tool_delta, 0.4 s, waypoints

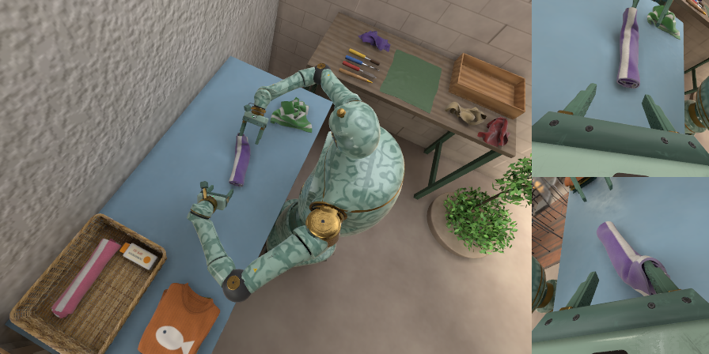R 44 1048 699, -27 62 -74, -86 20 47, 81. L -67 1047 425, 29 62 73, 96 -18 -23, 81. Base. Camera 1148, 11 90 43, 99 -12 0

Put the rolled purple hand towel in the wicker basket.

R518495549493453478503 L518506550507453522503 B500500500
